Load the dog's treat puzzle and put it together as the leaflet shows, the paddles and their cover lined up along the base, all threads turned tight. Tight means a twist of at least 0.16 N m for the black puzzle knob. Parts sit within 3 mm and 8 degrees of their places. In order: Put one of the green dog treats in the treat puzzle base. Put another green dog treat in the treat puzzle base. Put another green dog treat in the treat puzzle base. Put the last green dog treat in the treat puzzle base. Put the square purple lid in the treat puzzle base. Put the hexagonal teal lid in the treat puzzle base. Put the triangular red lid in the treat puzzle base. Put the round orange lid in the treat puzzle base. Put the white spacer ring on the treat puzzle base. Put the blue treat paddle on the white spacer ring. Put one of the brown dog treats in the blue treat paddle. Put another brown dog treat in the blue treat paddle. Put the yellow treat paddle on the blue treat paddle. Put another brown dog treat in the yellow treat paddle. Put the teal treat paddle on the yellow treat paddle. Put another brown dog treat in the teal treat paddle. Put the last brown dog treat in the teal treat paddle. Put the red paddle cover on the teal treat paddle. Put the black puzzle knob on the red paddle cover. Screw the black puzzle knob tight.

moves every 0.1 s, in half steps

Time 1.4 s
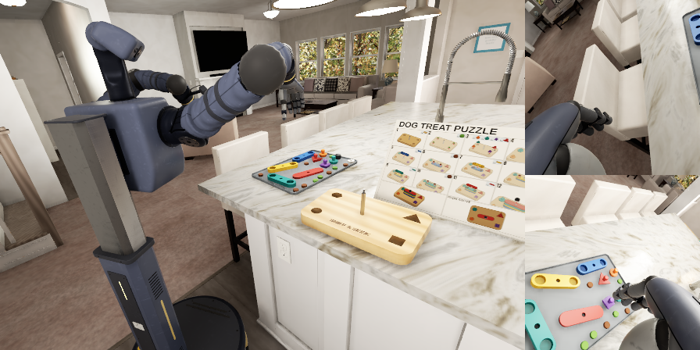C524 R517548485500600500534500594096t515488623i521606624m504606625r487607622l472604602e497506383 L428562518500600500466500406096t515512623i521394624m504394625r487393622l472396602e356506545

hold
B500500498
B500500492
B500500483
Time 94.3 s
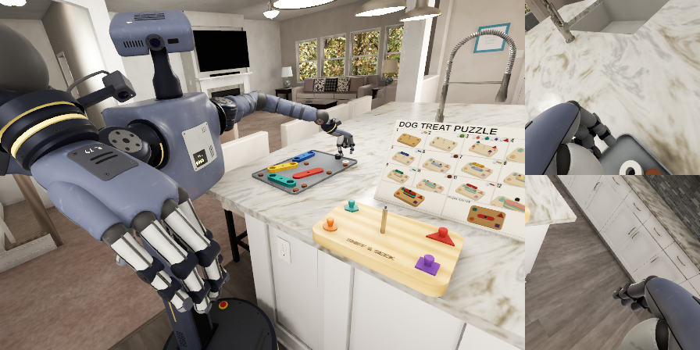C524 R469548296500600500594500466096t515488623i521606624m504606625r487607622l472604602e367507316 L591612540510598483406503465022t515479625i515427625m506456574r490460566l479461560e487542554

L496496498491502507500
L498498500
hold
hold
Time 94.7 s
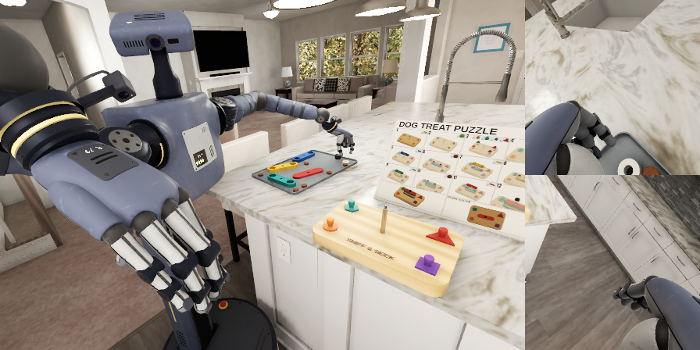C524 R469548296500600500594500466096t515488623i521606624m504606625r487607622l472604602e367507316 L590611540507598481406500466022t515479625i515427625m506456574r490460566l479461560e487542553

L498514500
L498528500
L500538500
L500540500
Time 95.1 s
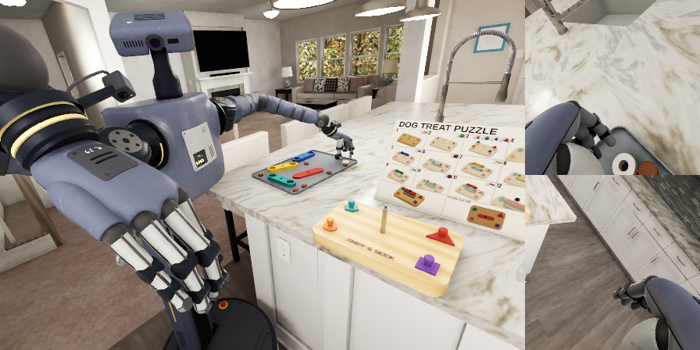C524 R469548296500600500594500466096t515488623i521606624m504606625r487607622l472604602e367507316 L590618540507598481406500466022t515479625i515427625m506456574r490460566l479461560e488543553

L500534500
L500524500t500495500i500503501
L500514500t500494500i500504501
L500506500t500494500i500505500
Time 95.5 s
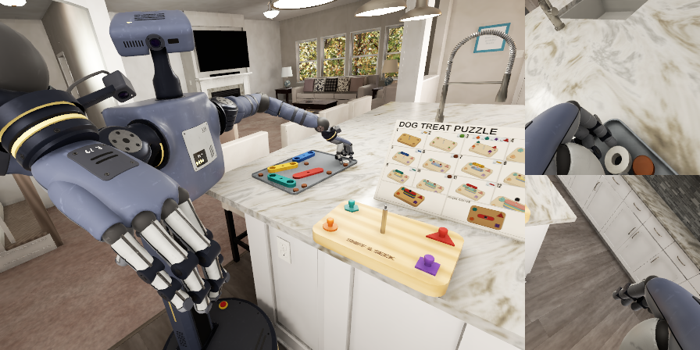C524 R469548296500600500594500466096t515488623i521606624m504606625r487607622l472604602e367507316 L590622540507598481406500466017t515475625i515429626m506456574r490460566l479461560e490544552

L500502500t500495500i500507500
Lt501495499i501506499l500500499
Lt501491498i502510498m500500497r500500497l501500497
Lt501490497
Lt501489497i501511497m500500497r500500497
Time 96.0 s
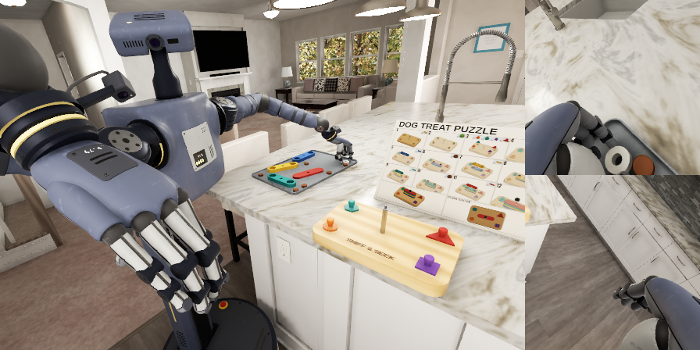C524 R468548296500600500594500466096t515488623i521606624m504606625r487607622l472604602e367507316 L590622540507598481406500466015t515474625i516432626m506456572r490460564l479461558e490544552

Lm500500497r500500497l501500497
Lt500491498i500509498m500500497r500500497
L500502500t500493499i500506499m500500497r500500497
Lt500494499m500500497r500499498l500499499
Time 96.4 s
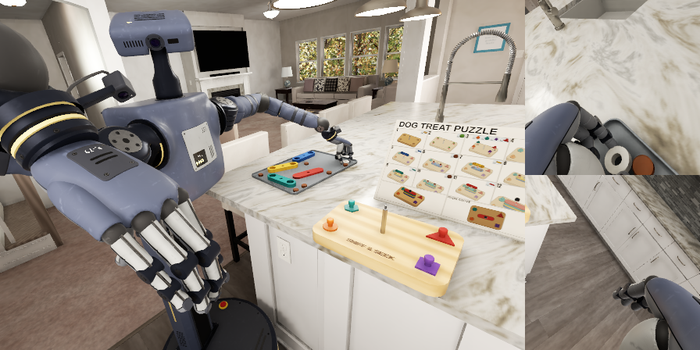C524 R468548296500600500594500466096t515488623i521606624m504606625r487607622l472604602e367507316 L590622540507598481406500466015t515474624i515432626m506456568r490460561l480461555e490544552

Li501506499m500500499
Lt500493499i501507499r499498499
Lt500492498i501508498
L500496498t501491498i502510498m500500499r499499499l500499499
L500482498t501490498m500499498r500499498
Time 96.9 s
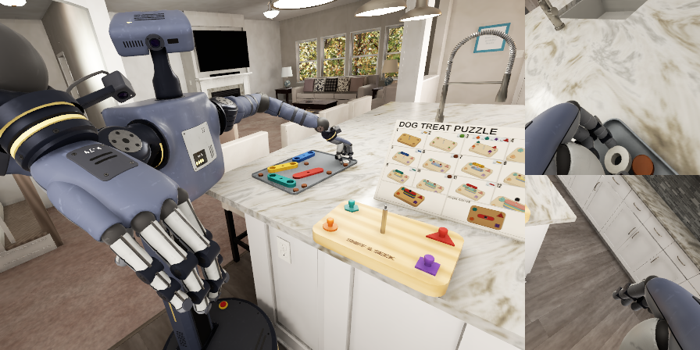C524 R468548296500600500594500466096t515488623i521606624m504606625r487607622l472604602e367507316 L590622540507598481406500466015t515474624i515431626m506456567r490458559l479460554e490544552

L497466488500502500500i501509498l500499498
L486456471t500493499i500506499
L475450448500504500500t500494499m500500501r500500501l500500501
L467450426498506500500m500501502
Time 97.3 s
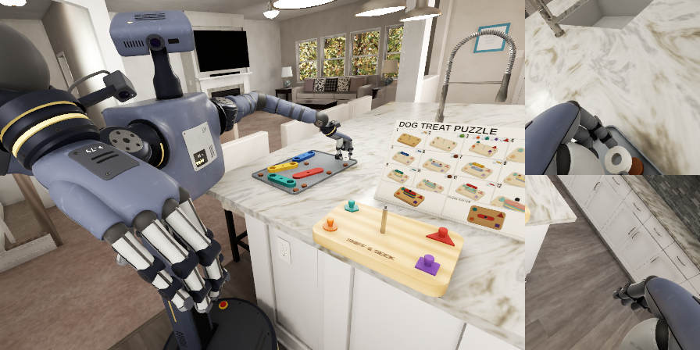C524 R469548296500600500594500466096t515488623i521606624m504606625r487607622l472604602e367507316 L587614533507598481405500467016t515474625i515431626m506455565r490458558l478459553e486542554

L464456409500506500500t501493499r500501502
L463462401500506500500i501508498
L465466397500508500500t501492498i501509498
L465470395500508502500t501491498i502510498m500499499r500499499l501500499
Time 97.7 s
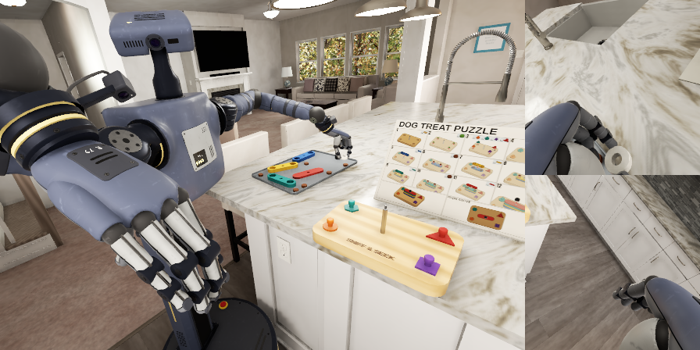C524 R469548296500600500594500466096t515488623i521606624m504606625r487607622l472604602e367507316 L579605513506598481404501472015t515474625i515431626m506456567r490459560l478459554e484540555

L469474394498508502500t501489498m500499498r500499498
L471476392498508500500i502511498m500499497l500499498
L473478392500508500500r500499498
L475478390500508502500t501490497i501511497m500500498r499499498l500499498
